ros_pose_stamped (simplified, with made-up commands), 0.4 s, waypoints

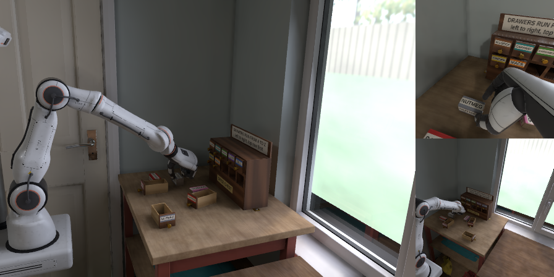R 664 161 51, 0 47 -88, 100 0 0, 24, tips 21 35 176, 21 98 178, 9 62 105, -14 57 94, -30 56 85. Base. Camera 192 -1229 600, 39 89 -25, 92 -39 3
pose: {position: {x: 0.6641, y: 0.1614, z: 0.0506}, orientation: {x: -0.685, y: -0.687, z: -0.172, w: 0.171}}
gripper: {position: 0.0241}
thumb: {thumb_x: 0.0209, thumb_y: 0.0345, thumb_z: 0.1760}
index: {index_x: 0.0214, index_y: 0.0981, index_z: 0.1778}
middle: {middle_x: 0.0093, middle_y: 0.0618, middle_z: 0.1055}
ring: {ring_x: -0.0138, ring_y: 0.0573, ring_z: 0.0939}
little: {little_x: -0.0305, little_y: 0.0557, little_z: 0.0848}
base: {forward: 0.0000, left: 0.0000, turn_left: 0.000}

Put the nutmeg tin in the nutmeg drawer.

pose: {position: {x: 0.6638, y: 0.1611, z: 0.0408}, orientation: {x: -0.686, y: -0.686, z: -0.172, w: 0.171}}
gripper: {position: 0.0245}
thumb: {thumb_x: 0.0207, thumb_y: 0.0342, thumb_z: 0.1761}
index: {index_x: 0.0212, index_y: 0.0983, index_z: 0.1778}
middle: {middle_x: 0.0092, middle_y: 0.0618, middle_z: 0.1055}
ring: {ring_x: -0.0139, ring_y: 0.0575, ring_z: 0.0934}
little: {little_x: -0.0298, little_y: 0.0555, little_z: 0.0841}
